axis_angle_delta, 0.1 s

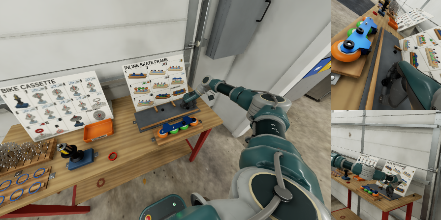R 553 -380 6, 0 0 -100, 29 96 0, 16, tips 16 25 106, 17 68 107, 7 43 74, -10 40 67, -21 39 59. Base. Head -23 48. Camera 126 -36 575, 62 -26 -74, -39 -92 0

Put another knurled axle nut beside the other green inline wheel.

position: 0.0 -0.1 -0.4; rotation: -0.20 -0.66 -0.72 0.1; thumb: 0.0 0.0 0.0; index: 0.0 0.1 0.0; middle: 0.0 0.0 0.0; ring: 0.0 0.0 0.0; little: 0.0 0.0 0.0
base: 0.0 0.0 0.0
head: 0.1 0.0
